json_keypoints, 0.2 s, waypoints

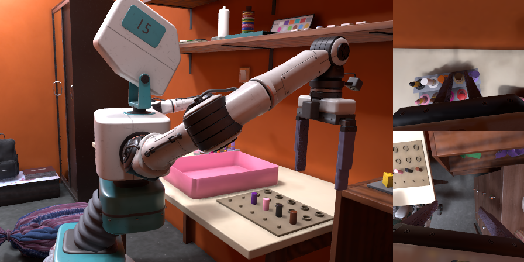R 390 -470 247, 0 0 -100, 0 -100 0, 128. L 618 595 99, 45 21 -87, 42 -91 0, 34. Base. Camera -87 -1075 463, 30 94 -17, 95 -30 2
{"right": {"points": [389.6, -470.0, 366.5, 389.6, -395.9, 246.6, 389.4, -543.9, 246.5]}, "left": {"points": [563.5, 569.9, 202.5, 629.3, 570.4, 98.5, 606.5, 619.9, 98.5]}, "base": [0.0, 0.0, 0.000]}

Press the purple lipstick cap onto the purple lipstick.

{"right": {"points": [389.6, -470.1, 366.2, 389.6, -396.0, 246.2, 389.4, -544.0, 246.1]}, "left": {"points": [563.7, 569.1, 210.5, 629.5, 569.4, 106.5, 606.7, 618.9, 106.5]}, "base": [0.1, 0.0, 0.000]}
